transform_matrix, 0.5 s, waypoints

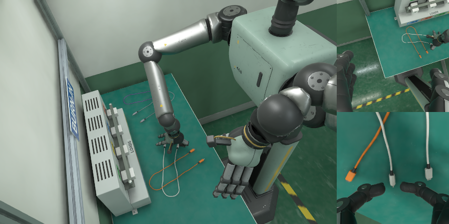R 385 -142 34, -9 -15 -98, 82 -57 1, 22, tips 0 -21 129, 23 103 129, 0 19 131, -23 103 129. L 378 270 546, 32 -18 -93, -36 -93 5, 126, tips 0 76 145, 23 -74 147, 0 -74 147, -23 -74 147. Base. Camera 555 506 1110, -15 -63 -76, -94 33 -10
right matrix: 0.559 0.824 -0.092 0.385 0.810 -0.567 -0.154 -0.142 -0.179 0.012 -0.984 0.034; gripper: 0.022; thumb: 0.000 -0.021 0.129; index: 0.023 0.103 0.129; middle: 0.000 0.019 0.131; ring: -0.023 0.103 0.129
left matrix: 0.877 -0.361 0.318 0.378 -0.320 -0.931 -0.175 0.270 0.359 0.052 -0.932 0.546; gripper: 0.126; thumb: 0.000 0.076 0.145; index: 0.023 -0.074 0.147; middle: 0.000 -0.074 0.147; ring: -0.023 -0.074 0.147
base: 0.000 0.000 0.000

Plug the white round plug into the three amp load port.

right matrix: 0.559 0.824 -0.091 0.381 0.810 -0.566 -0.154 -0.149 -0.179 0.012 -0.984 -0.002; gripper: 0.012; thumb: 0.000 -0.016 0.129; index: 0.023 0.102 0.130; middle: 0.000 0.014 0.131; ring: -0.023 0.102 0.130
left matrix: 0.876 -0.361 0.319 0.379 -0.320 -0.931 -0.174 0.270 0.360 0.051 -0.932 0.545
